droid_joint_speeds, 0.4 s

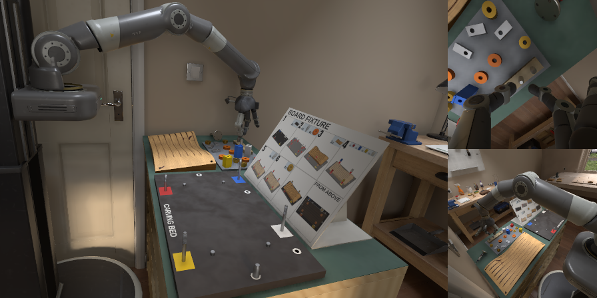R joints -11 62 3 57 -20 68 -50, 775 171 89, 4 4 -100, 71 70 6, 23, tips 0 -24 176, 30 125 157, 0 22 178, -30 122 159. Torso joints 855. Base. Camera 256 -969 407, 34 89 -32, 94 -32 9

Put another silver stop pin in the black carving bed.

[0.00, 0.14, 0.01, -0.03, 0.03, -0.13, 0.04, 0.92, 0.000, 0.011, 0.000, 0.000, 0.000, 0.000, 0.000, -0.017, 0.000, 0.000, -0.001, 0.004, 0.000, 0.000, 0.000, 0.000]
